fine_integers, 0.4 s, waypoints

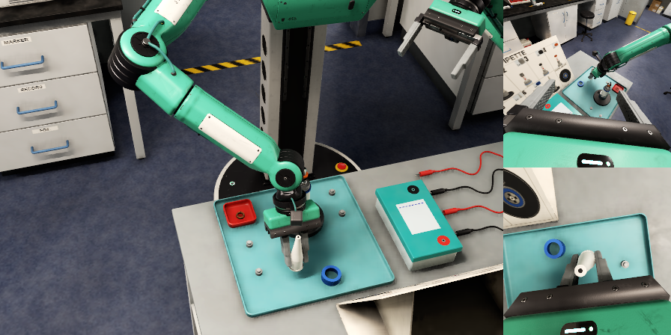R 686 -192 67, 42 4 -91, 10 -100 0, 27. L 513 107 422, 54 -68 -49, -79 -61 -3, 110. Camera 1448 -444 1191, -67 14 -73, 20 98 0
68562,-19244,6658,-30442,-1501,-6728,2672,51258,10678,42205,21407,-10815,12730,11000

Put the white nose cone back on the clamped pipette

66771,-18756,16589,-30300,-2169,-6686,1790,51235,10661,42177,21408,-10824,12742,11000
